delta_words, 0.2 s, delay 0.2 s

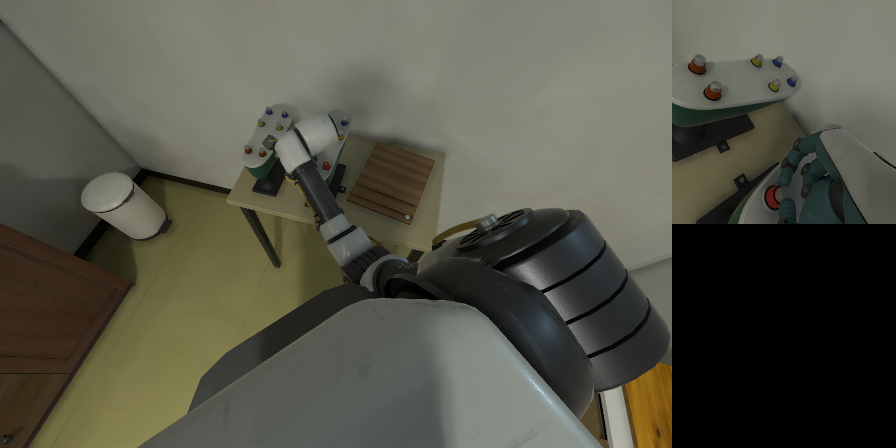R -74 592 530, 0 100 0, -20 0 98, 2, tips 11 35 106, 22 58 109, 6 45 62, -10 43 56, -22 42 51. Base. Head -33 61. Camera 785, 0 88 48, 100 0 0

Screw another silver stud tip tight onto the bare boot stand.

R right 2 down 1 near 1 tipaway 0 open 12t503493500i496511499m500499506r500498505l501497503 B500500500
